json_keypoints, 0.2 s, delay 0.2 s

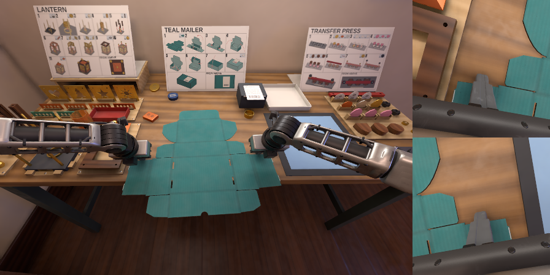R 511 -171 835, 38 5 -92, 11 -99 -1, 0. L 462 255 835, 39 4 -92, 11 -99 0, 0. Base. Head 3 48. Camera 119 4 1335, 67 4 -74, 5 -100 0
{"right": {"points": [465.4, -176.7, 945.6, 510.2, -160.9, 835.0, 512.5, -180.8, 834.9]}, "left": {"points": [415.7, 250.3, 945.5, 463.1, 245.3, 834.9, 461.0, 265.2, 834.9]}, "base": [0.0, 0.0, 0.000], "head": [0.052, 0.837]}

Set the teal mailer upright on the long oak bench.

{"right": {"points": [443.4, -162.5, 968.6, 486.4, -147.0, 857.2, 488.7, -166.9, 857.1]}, "left": {"points": [449.6, 235.6, 975.2, 482.8, 216.3, 860.3, 486.9, 249.1, 860.7]}, "base": [0.1, 0.0, 0.000], "head": [0.054, 0.837]}
